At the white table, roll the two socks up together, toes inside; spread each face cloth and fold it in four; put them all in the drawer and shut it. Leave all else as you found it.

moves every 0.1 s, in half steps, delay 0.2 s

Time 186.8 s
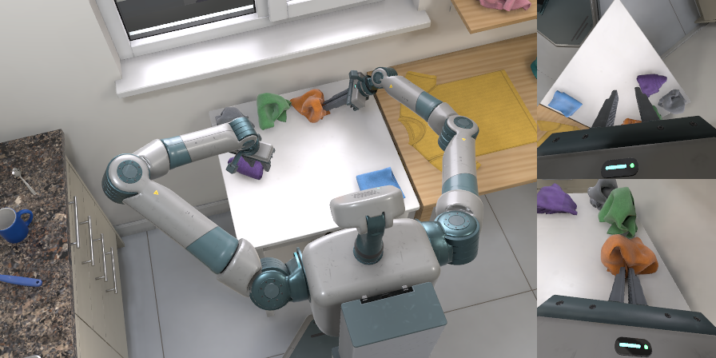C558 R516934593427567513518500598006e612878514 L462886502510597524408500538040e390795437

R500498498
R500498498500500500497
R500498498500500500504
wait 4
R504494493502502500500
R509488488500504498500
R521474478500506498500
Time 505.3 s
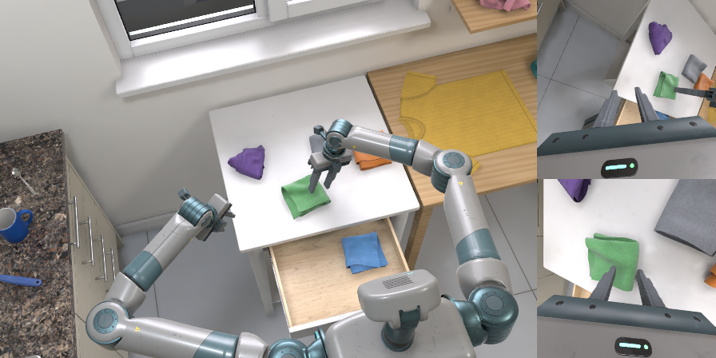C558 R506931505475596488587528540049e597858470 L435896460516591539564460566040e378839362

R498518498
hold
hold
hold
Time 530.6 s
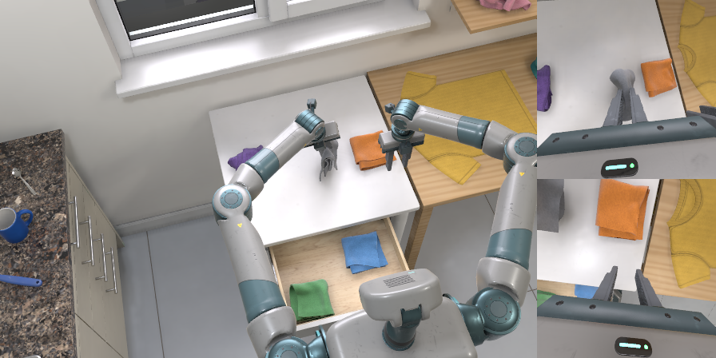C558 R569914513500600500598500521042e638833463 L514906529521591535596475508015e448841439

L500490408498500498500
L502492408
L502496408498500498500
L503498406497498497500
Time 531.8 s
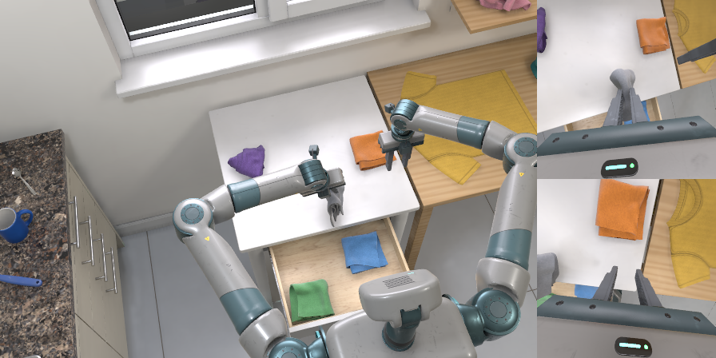C558 R569914513500600500598500521042e638833463 L516904485523591534595472511015e424836427

L502510410e477506485
L503520413499500496500e479516485
L502530416499500496500e477520485
L502542420499502496500
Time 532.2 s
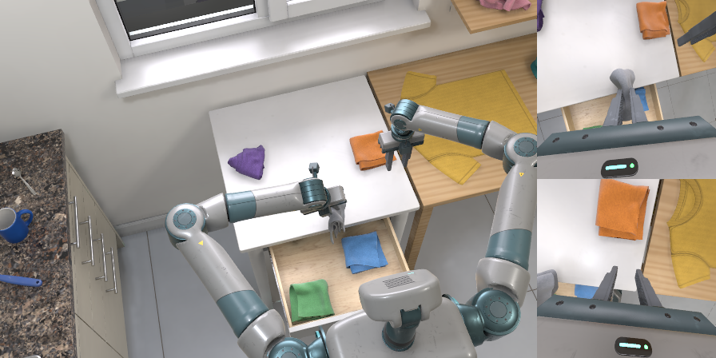C558 R569914513500600500598500521042e638833463 L516905471525591533595470512015e419836424

L502546427
L502544435500502498500
L502538447500500498500
L501528461500500498500
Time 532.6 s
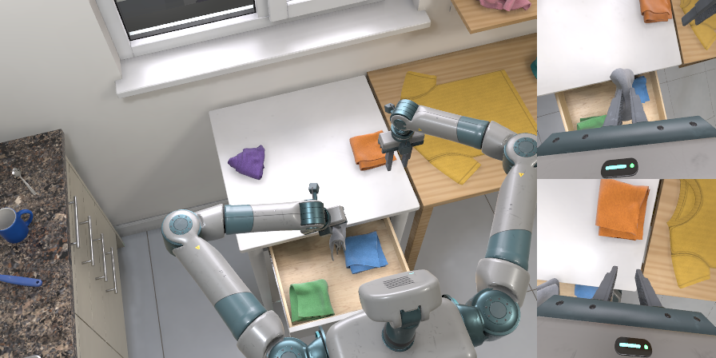C558 R569914513500600500598500522042e638834463 L517912458527591533594468511015e416840422

L500520473
hold
hold
hold
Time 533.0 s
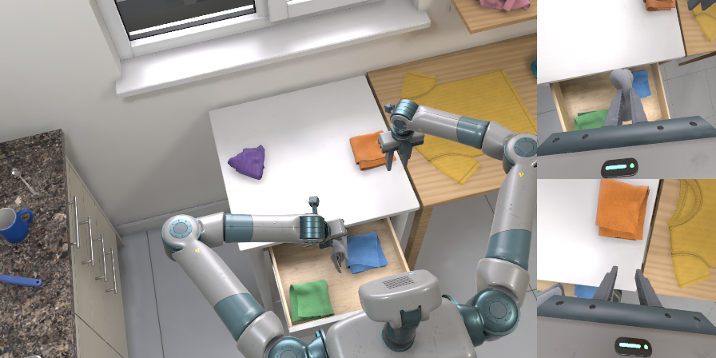C558 R569914513500600500598500521042e638834463 L517917452527590533594467511015e415846421

hold
hold
hold
L500500498
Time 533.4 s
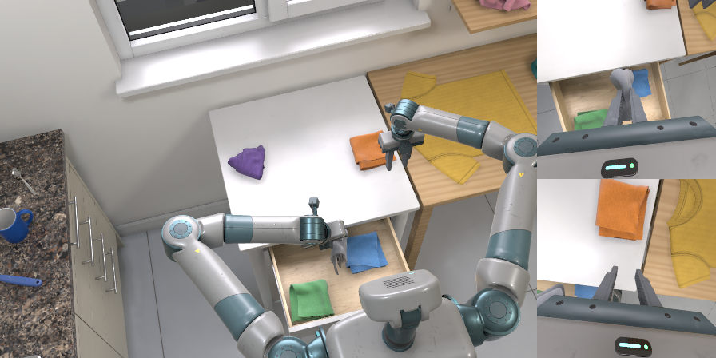C558 R569914513500600500598500521042e638834463 L517917452527590533594467511015e415846421

hold
hold
L500498498
hold
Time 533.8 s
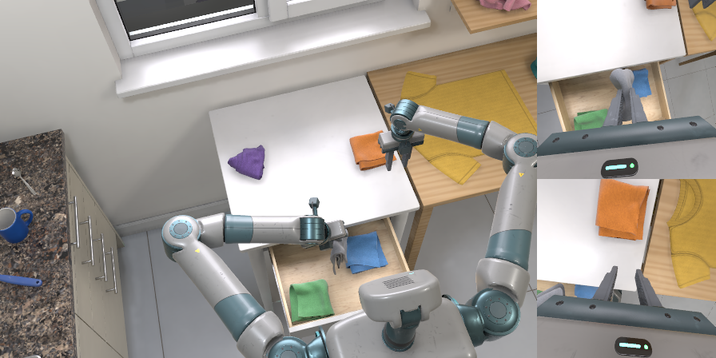C558 R569914513500600500598500521042e638834463 L517917452527590533594467511015e415846421

hold
hold
hold
hold
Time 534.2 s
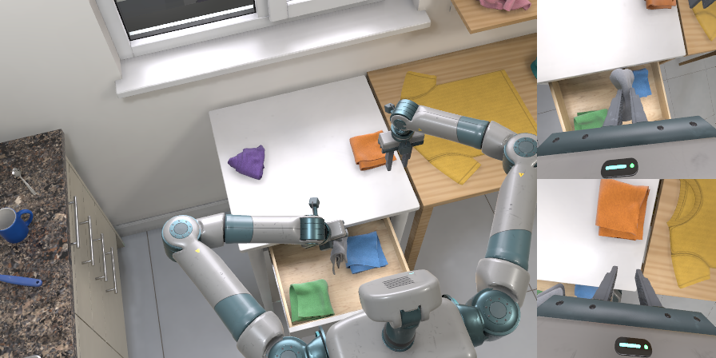C558 R569914513500600500598500521042e638834463 L517917452527590533594467511015e415847421

hold
hold
hold
L500502498
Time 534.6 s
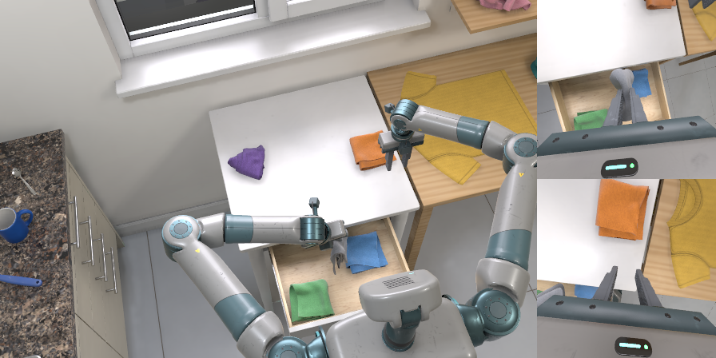C558 R569914513500600500598500521042e638834463 L517917452527590533594467511015e415846421

L498506500
L496514499500500498500
L494522501
L492532500e490522491
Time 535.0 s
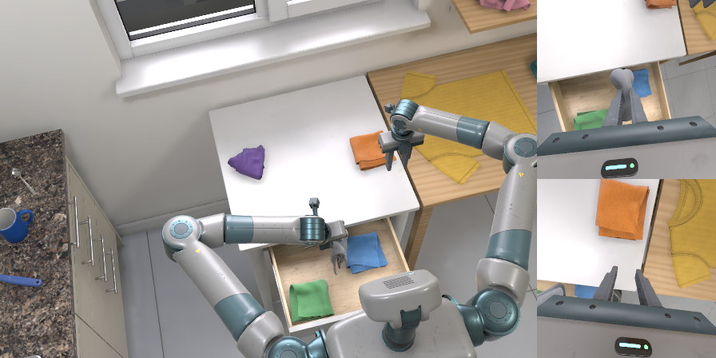C558 R569914513500600500598500521042e638834463 L517918452527590533594467511015e415847421

L491542502500502498500e492530490
L492548500501502496500e489536485
L492550500e487538485
L492550500503500497500
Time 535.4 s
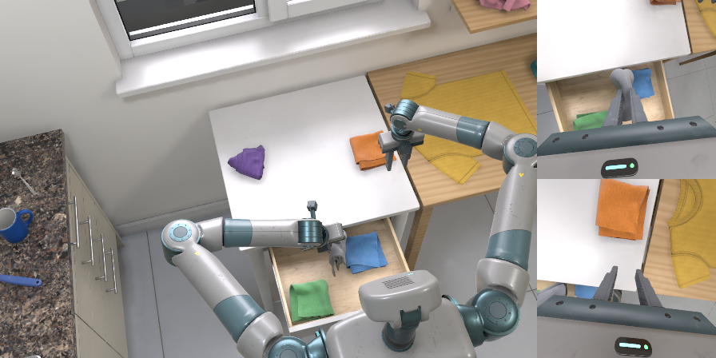C558 R569914513500600500598500522042e638834463 L516924453529590532594466511015e413850420

L490550500503500497500
L482544498501502494500
L473538494501502494500
L465534492501502494500
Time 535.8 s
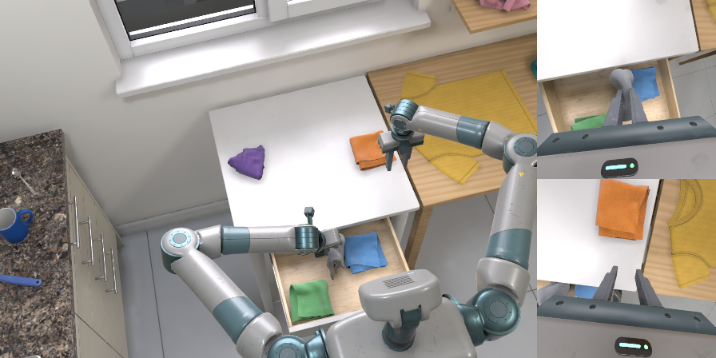C558 R569914513500600500598500521042e638833464 L514932453531589533593465510015e412857418

L461530489501502494500
L461530489e461516456
L461530491501500494500e465510457
L461532491e467514458
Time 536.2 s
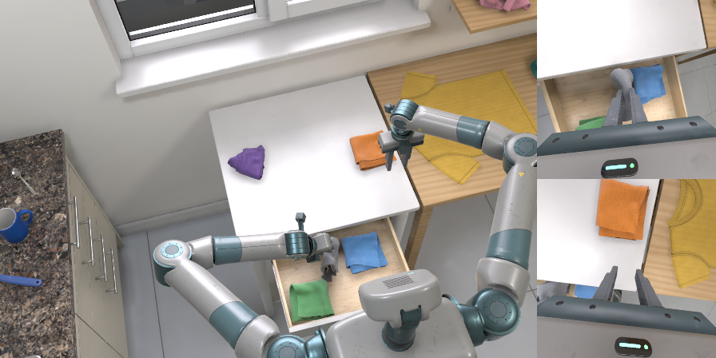C558 R569914513500600500598500522042e638833464 L509938452534588533592461509015e406862411

L461532491501502496500e470514458
L461534491501502496500e470514458
L462534494503502497500e472510461
L464534496503502495500e476510462
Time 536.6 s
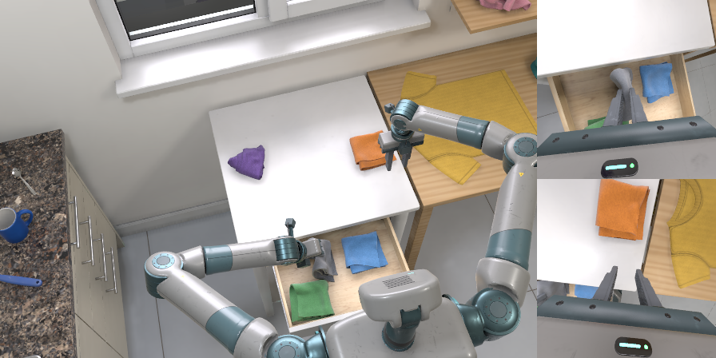C558 R569914513500600500598500521042e638833464 L502943451536587533591459508015e400864404

L464534496e476512462
L466536498501502494500
L465536500
L468538505501500494500
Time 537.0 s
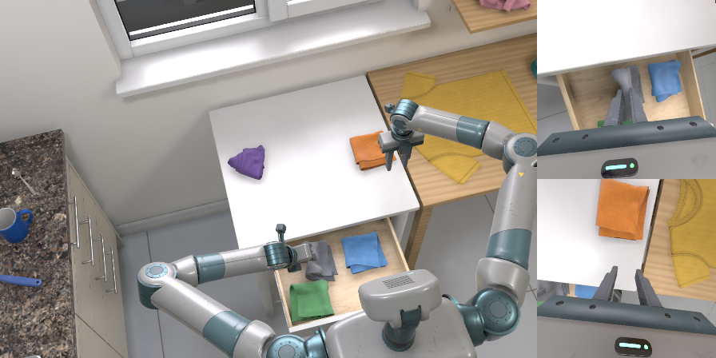C558 R569913513500600500598500521042e638833464 L496949451539586534590457507015e396866398

L471536510501500494500
L475534511501502494500
L481526510
L486518509
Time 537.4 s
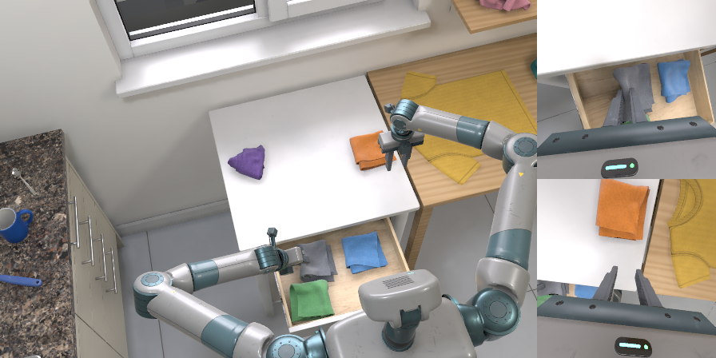C558 R569914513500600500598500521042e638833464 L491956452542584534588454506015e393868392

L492512506502500498500
hold
hold
hold
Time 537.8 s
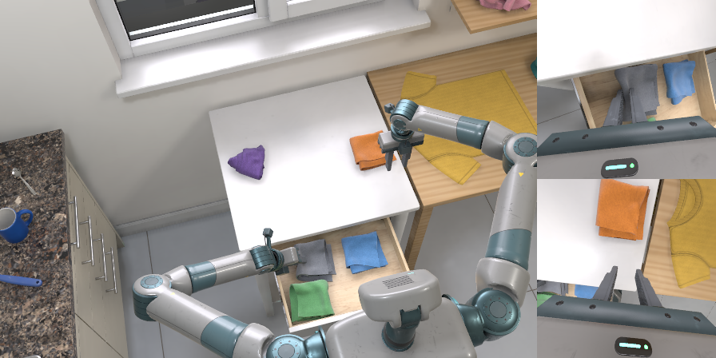C558 R569914513500600500598500521042e638833464 L489959453543583534588452505015e392869391

hold
L500498498
L500496498
L501494496
L501490494500502500500
L504488491e502486509
L505488487500504502500e500484508
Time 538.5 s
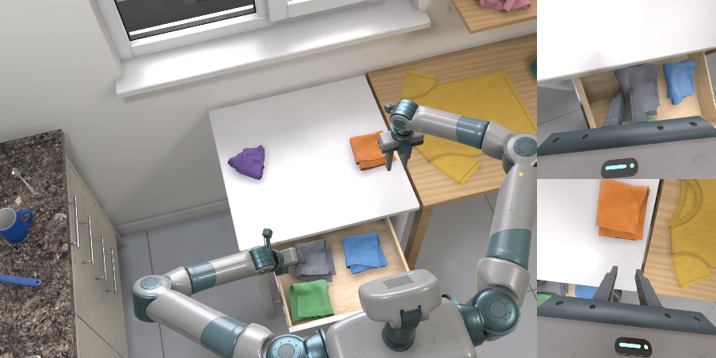C558 R569914513500600500598500521042e638833464 L489959453544583534588452505015e392870390

L505494485
L504500484500504502500
L503506486
L501506488
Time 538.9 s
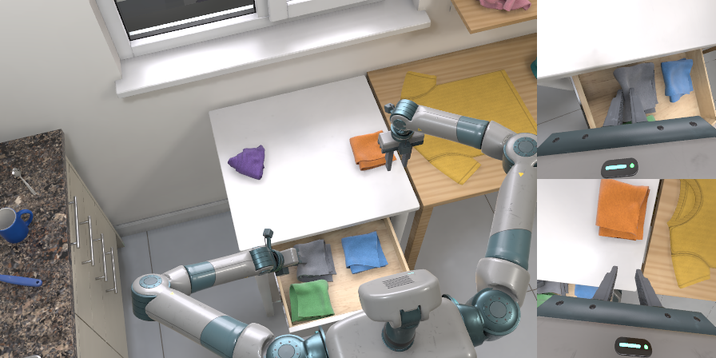C558 R569914513500600500598500521042e638833464 L489957452544583534588453504015e392868391

L502506490500502500500
hold
hold
L500500498
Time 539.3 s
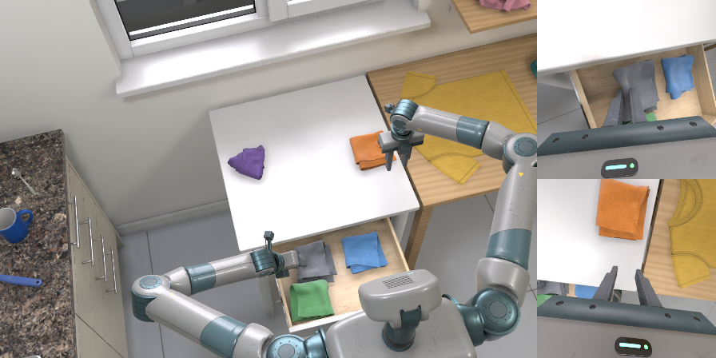C558 R569914513500600500598500522042e638833464 L489959450544584533588453503015e392869390

hold
hold
L500498498500500500525
hold
L500496500
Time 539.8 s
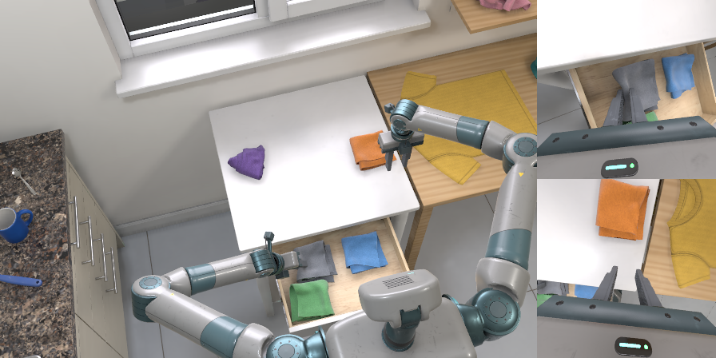C558 R569914513500600500598500521042e638833464 L490959450544584533588453502018e392869390

L500496502
L497496503
L497494503500498500500
L497494503
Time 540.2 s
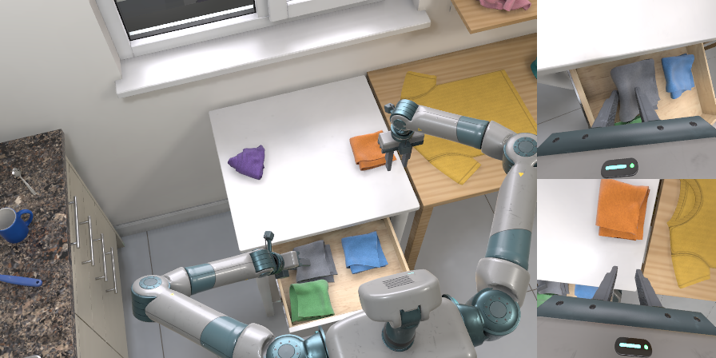C558 R569914513500600500598500521042e638833464 L489959450544584533588453502040e392868390

L497494505
L497494503
L497496503500498500500
L500496502
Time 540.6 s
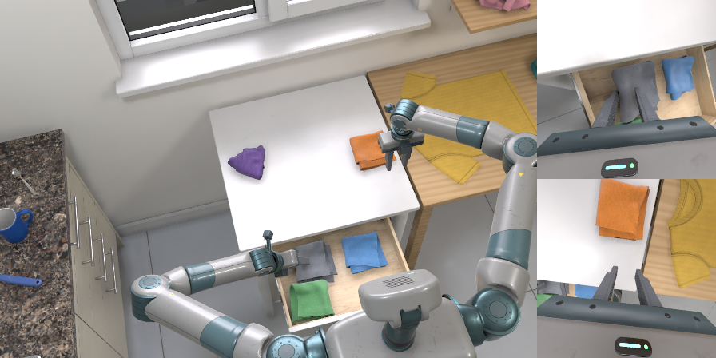C558 R569914513500600500598500521042e638833464 L489958451544584533588453503040e391868390

hold
hold
L500498498
hold
hold
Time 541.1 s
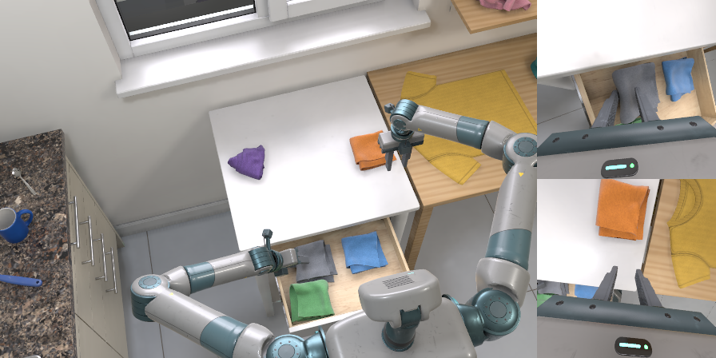C558 R569914513500600500598500521042e638833464 L488958452543584533588453504040e391868390

L499494496
L495488495
L490476491499500504500
L485466486499498506500
L479450483498496510500e487462493
L476436480497494512500e485452493
